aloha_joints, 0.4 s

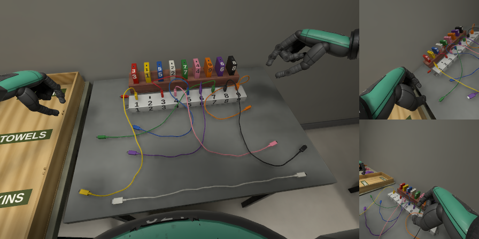R joints 71 101 -76 114 144 -39 -29, 419 -307 293, 3 58 -82, 91 32 27, 13, tips 15 27 124, 15 67 125, 6 44 74, -10 40 66, -21 39 60. L joints 44 94 -51 131 70 -39 33, 423 260 230, 8 -16 -98, -95 28 -12, 11, tips 15 -28 124, 15 -65 125, 6 -44 75, -10 -40 66, -22 -39 60. Torso joints 328. Base. Head -8 52. Camera 95 -10 574, 57 -9 -82, -14 -99 1
[0.769, 1.634, -0.882, 2.288, 1.228, -0.676, 0.580, 0.12, 0.015, -0.028, 0.124, 0.015, -0.065, 0.125, 0.006, -0.044, 0.075, -0.010, -0.040, 0.066, -0.022, -0.039, 0.060, 1.241, 1.761, -1.335, 1.993, 2.507, -0.676, -0.508, 0.13, 0.015, 0.027, 0.124, 0.015, 0.067, 0.125, 0.006, 0.044, 0.074, -0.010, 0.040, 0.066, -0.021, 0.039, 0.060, 0.328, 0.000, 0.000, 0.000, -0.140, 0.907]

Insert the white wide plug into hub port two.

[0.737, 1.343, -0.935, 2.418, 0.636, -1.188, 0.891, 0.12, 0.015, -0.028, 0.124, 0.015, -0.065, 0.125, 0.006, -0.044, 0.074, -0.010, -0.040, 0.067, -0.021, -0.039, 0.059, 1.241, 1.760, -1.335, 1.993, 2.508, -0.677, -0.509, 0.13, 0.016, 0.028, 0.124, 0.015, 0.067, 0.125, 0.006, 0.043, 0.074, -0.010, 0.040, 0.066, -0.021, 0.039, 0.060, 0.328, 0.000, 0.000, 0.000, -0.139, 0.907]
